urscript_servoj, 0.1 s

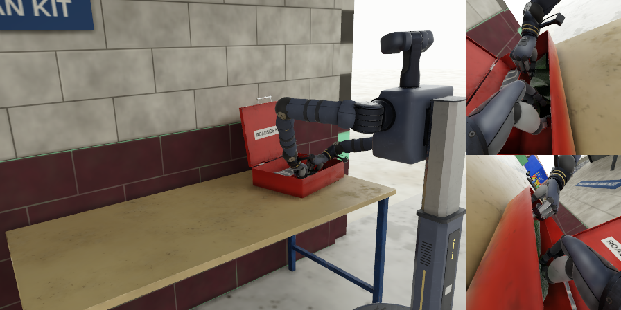R joints 47 24 -58 56 114 -46 -98, 633 -63 44, 32 34 -88, 4 93 38, 0, tips 14 41 124, 18 52 126, 7 45 63, -10 43 56, -22 41 51. L joints 96 20 -147 84 42 12 64, 541 65 51, -6 -13 -99, -50 86 -8, 11, tips 15 -28 124, 15 -66 125, 7 -44 74, -10 -41 66, -22 -39 59. Torso joints 782. Base. Camera -775 1375 697, 80 -54 -25, -56 -82 -4
servoj([0.8191, 0.4190, -1.0091, 0.9826, 1.9885, -0.7952, -1.7121]) # right
rq_move(255) # right
set_thumb([0.014, 0.041, 0.124]) # right
set_index([0.018, 0.052, 0.126]) # right
set_middle([0.007, 0.045, 0.063]) # right
set_ring([-0.010, 0.043, 0.056]) # right
set_little([-0.022, 0.041, 0.051]) # right
servoj([1.6775, 0.3429, -2.5732, 1.4706, 0.7251, 0.2014, 1.1201]) # left
rq_move(225) # left
set_thumb([0.015, -0.028, 0.124]) # left
set_index([0.015, -0.066, 0.125]) # left
set_middle([0.007, -0.044, 0.074]) # left
set_ring([-0.010, -0.041, 0.066]) # left
set_little([-0.022, -0.039, 0.059]) # left
set_torso([0.782])
set_base([0.000, 0.000, 0.0000])

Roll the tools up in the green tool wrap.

servoj([0.8154, 0.4152, -1.0076, 0.9747, 1.9903, -0.7968, -1.7195]) # right
set_thumb([0.017, 0.058, 0.117]) # right
set_index([0.020, 0.033, 0.118]) # right
set_ring([-0.011, 0.042, 0.056]) # right
set_little([-0.021, 0.041, 0.052]) # right
servoj([1.6731, 0.3515, -2.5644, 1.4694, 0.7229, 0.2046, 1.1138]) # left
rq_move(221) # left
set_thumb([0.015, -0.026, 0.124]) # left
set_index([0.015, -0.068, 0.125]) # left
set_ring([-0.010, -0.040, 0.066]) # left
set_little([-0.021, -0.039, 0.059]) # left
set_base([0.000, 0.000, -0.0003])
